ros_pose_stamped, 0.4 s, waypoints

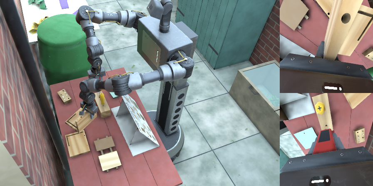R 467 -122 224, 0 0 -100, 99 -10 0, 42. L 601 48 132, 0 -1 -100, 42 -91 1, 15. Base. Camera 885 1091 1576, -35 -56 -75, -87 50 4
right_pose: {position: {x: 0.4674, y: -0.1221, z: 0.2239}, orientation: {x: -0.742, y: -0.670, z: 0.002, w: 0.002}}
right_gripper: {position: 0.0418}
left_pose: {position: {x: 0.6014, y: 0.0483, z: 0.1320}, orientation: {x: 0.977, y: 0.213, z: 0.000, w: 0.004}}
left_gripper: {position: 0.0147}
base: {forward: 0.0000, left: 0.0000, turn_left: 0.000}

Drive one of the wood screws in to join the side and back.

right_pose: {position: {x: 0.5756, y: -0.2105, z: 0.2427}, orientation: {x: -0.748, y: -0.664, z: 0.001, w: 0.000}}
right_gripper: {position: 0.0318}
left_pose: {position: {x: 0.6015, y: 0.0483, z: 0.1334}, orientation: {x: 0.977, y: 0.213, z: 0.002, w: 0.005}}
left_gripper: {position: 0.0000}
